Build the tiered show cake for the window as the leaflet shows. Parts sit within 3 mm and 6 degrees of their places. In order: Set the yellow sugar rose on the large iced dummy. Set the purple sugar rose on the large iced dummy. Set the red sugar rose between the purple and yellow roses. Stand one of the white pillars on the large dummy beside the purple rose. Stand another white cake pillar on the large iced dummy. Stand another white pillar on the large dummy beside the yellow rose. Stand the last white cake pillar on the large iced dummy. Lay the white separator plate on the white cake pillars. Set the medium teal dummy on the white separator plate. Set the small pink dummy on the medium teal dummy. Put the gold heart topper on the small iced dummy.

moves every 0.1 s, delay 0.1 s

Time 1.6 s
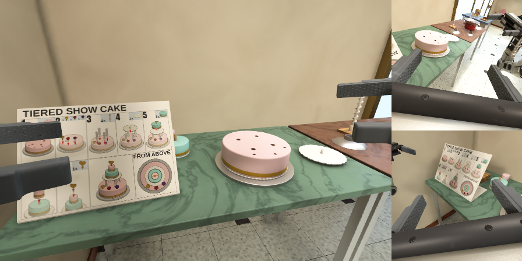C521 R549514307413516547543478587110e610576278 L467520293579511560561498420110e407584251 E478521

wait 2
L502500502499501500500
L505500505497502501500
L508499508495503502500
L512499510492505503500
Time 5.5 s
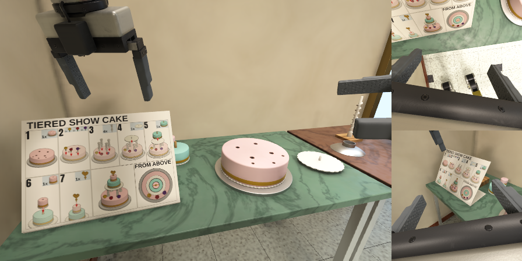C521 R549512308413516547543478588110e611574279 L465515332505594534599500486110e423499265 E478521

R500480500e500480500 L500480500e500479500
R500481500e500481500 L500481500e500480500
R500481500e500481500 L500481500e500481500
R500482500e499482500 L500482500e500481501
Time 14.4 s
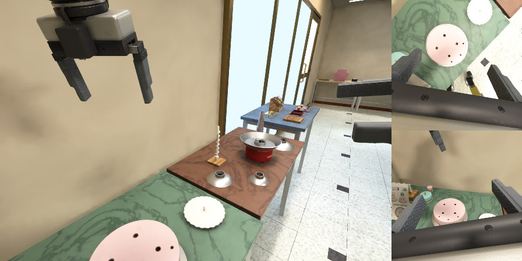C521 R549514307413516547543478587110e610576278 L465517332505594535599500486110e422500265 E478521

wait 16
E507504
E529518
E561538
E593558
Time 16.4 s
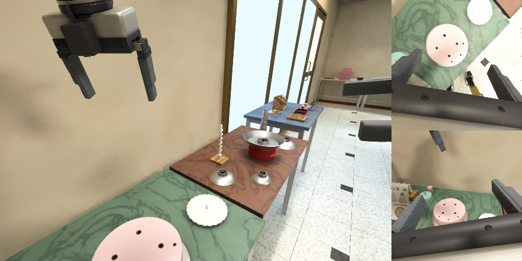C524 R554513304416516552549478585110e613575271 L472516334507594534598500480110e424499270 E481523

E613570
E616572
E600562
E567542
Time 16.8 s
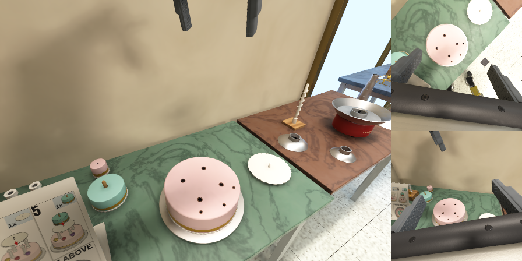C540 R583506274448516584581478554110e621569218 L523509337521594527579500438110e452493302 E508540

hold
hold
hold
hold
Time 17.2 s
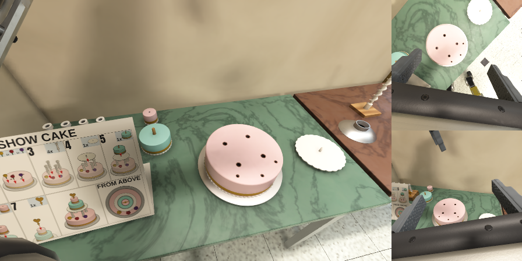C546 R590504261463516592589478539110e617566199 L541507333526594523567500426110e465490310 E518546

hold
hold
L495504501500498500460
L487509503500495500460
L476517505499490500460
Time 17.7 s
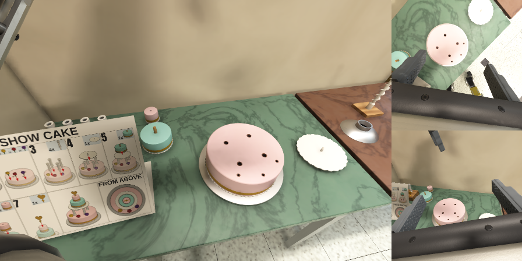C546 R590504261464516592589478539110e617566199 L539509334525594524569500428070e462491312 E518546

L467524507498486499472
L461528508498483499500
L460528508498482500500
L461528507498481500500
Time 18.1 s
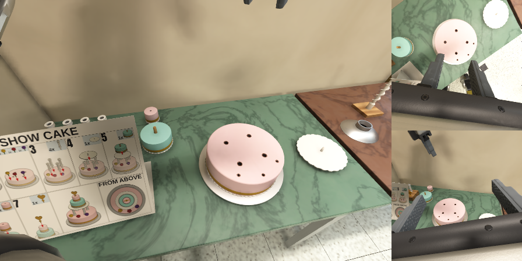C547 R590504261463516592589478539110e617566199 L523520337520594528585498447042e447497316 E518546

L461527508498481499500
L462526508498481499500
L463525507498481500500
L464525506498481500500
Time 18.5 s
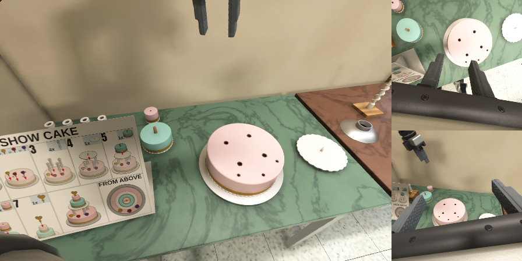C547 R590504261463516592589478539110e617566199 L507532340513595530596495473042e432503317 E518546

L464524506498482500500
L465524507498482500500
L466523507498481500500
L466523506498481500500
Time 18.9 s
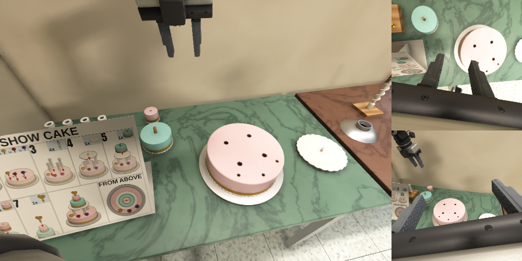C546 R590504261463516592589478539110e617566199 L491542343505595530600494502042e420509315 E518546

L466523506498481499500
L466523506498481499500
L466523506498481500500
L467523505498481500500e479509489
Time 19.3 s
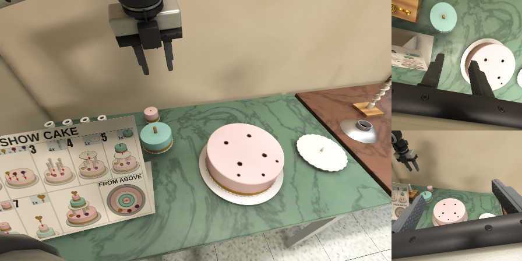C546 R590504261463516592589478539110e617566199 L476552345498596527595494531042e410515311 E518546

L467523505498482500500
L466522506498482499500
L466523506498481499500
L466524505498481500500
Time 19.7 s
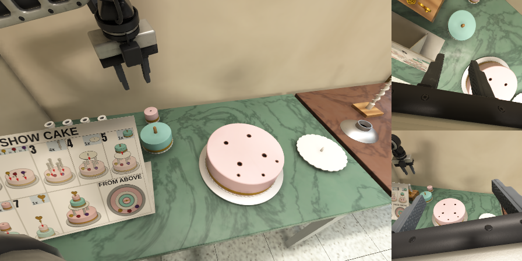C546 R590504261464516592589478539110e617566199 L461563348492597523582494556042e401520306 E518546

L467524505498481500500
L466524506499481500500
L465524506499481499500
L465525505498481499500
